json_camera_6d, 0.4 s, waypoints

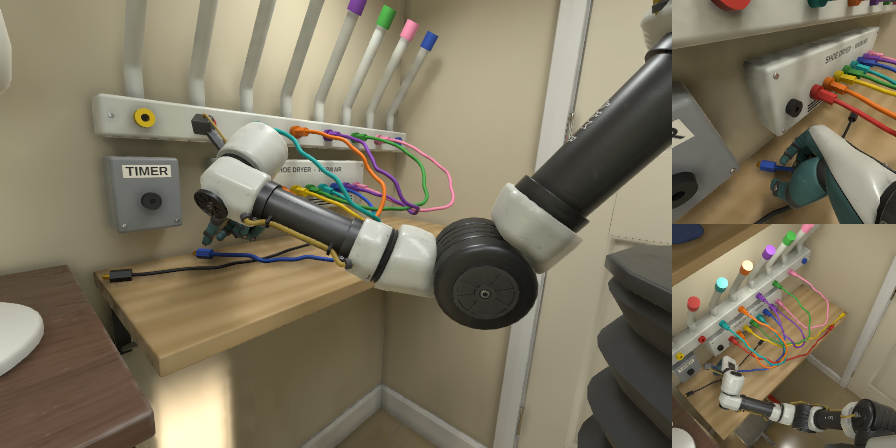R -218 23 585, -65 70 28, 26 -14 95, 12, tips 15 28 124, 15 66 126, 7 44 75, -10 40 66, -21 39 60. Base. Camera 979, 3 -98 -20
{"arm": {"position": [-0.218, 0.023, 0.585], "rotation": [-0.710, -0.697, 0.098, 0.265, -0.136, 0.955], "gripper": 0.012, "thumb": [0.015, 0.028, 0.124], "index": [0.015, 0.066, 0.126], "middle": [0.007, 0.044, 0.075], "ring": [-0.010, 0.040, 0.066], "little": [-0.021, 0.039, 0.060]}, "base": [0.000, 0.000, 0.000]}

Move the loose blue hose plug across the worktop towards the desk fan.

{"arm": {"position": [-0.228, 0.021, 0.590], "rotation": [-0.678, -0.703, 0.214, 0.417, -0.129, 0.899], "gripper": 0.012, "thumb": [0.015, 0.027, 0.124], "index": [0.015, 0.066, 0.126], "middle": [0.007, 0.044, 0.075], "ring": [-0.010, 0.040, 0.066], "little": [-0.021, 0.039, 0.060]}, "base": [0.000, 0.000, 0.000]}
